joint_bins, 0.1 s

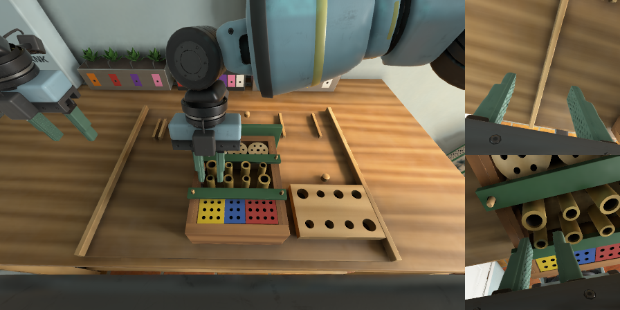R joints 139 5 -106 93 127 -78 80, 390 43 117, -29 0 -96, -1 -100 0, 26. L joints 145 63 -104 113 104 -93 49, 455 319 165, 1 -1 -100, -1 -100 1, 61. Torso joints 382. Base. Head 0 53. Camera 198 0 436, 60 0 -80, 0 -100 0

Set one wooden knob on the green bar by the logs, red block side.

133 136 130 134 127 125 128 59 128 128 128 128 128 128 128 141 128 128 128 128 128 128
